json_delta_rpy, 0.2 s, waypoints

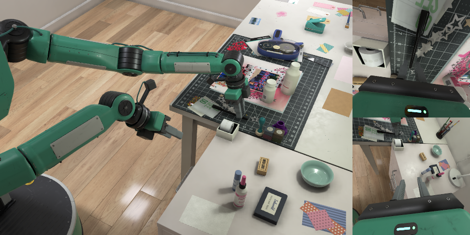R 692 226 194, 48 53 -70, 87 -16 47, 34. L 773 595 27, 27 0 -96, 0 100 0, 20. Camera 1062 -438 946, -35 65 -67, 88 48 1

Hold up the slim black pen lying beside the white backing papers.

{"right": {"position": {"x": 0.1, "y": 0.0, "z": 0.0}}, "left": {"position": {"x": -0.1, "y": -0.6, "z": -5.8}}}
